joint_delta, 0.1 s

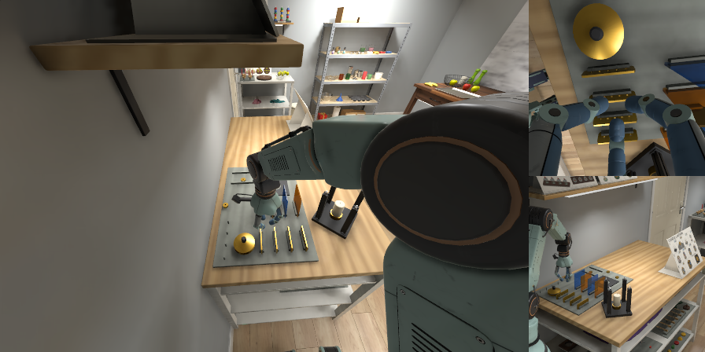R joints -23 15 107 -6 50 63, 411 171 133, 1 -1 -100, 80 -60 2, 22, tips 0 -19 146, 17 9 146, -16 9 147. Torso joints 260. Base. Head -5 41. Camera 57 204 657, 75 -6 -66, -8 -100 0

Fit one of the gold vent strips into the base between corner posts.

R480517515507470462501t500500500i500500500m499500500 B500500500
